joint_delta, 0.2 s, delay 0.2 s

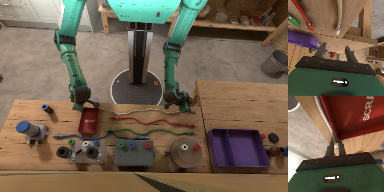R joints 5 29 -24 101 12 -104 -59, 444 -356 18, -6 -34 -94, 99 -13 -1, 16. L joints -2 -6 -7 100 -57 -100 -93, 448 326 72, 0 77 -64, -100 0 0, 64. Torso joints 808. Base. Camera 800 -24 880, -45 6 -89, -1 100 7

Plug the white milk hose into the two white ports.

R500500500500500500500485 L504497503448503524541466 B500500500
